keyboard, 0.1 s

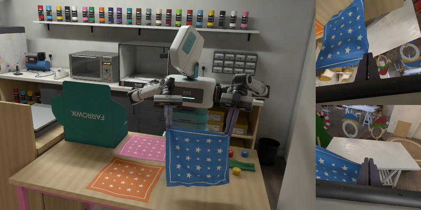R 62 409 977, 2 41 -91, -100 0 -2, 2. L 300 416 937, -32 70 -64, 89 -1 -46, 3. Base. Camera 747, 1 32 95, 100 -4 0

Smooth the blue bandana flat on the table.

R> d1 r3 w2 x2 L> d2 r6 s6 k1 z2
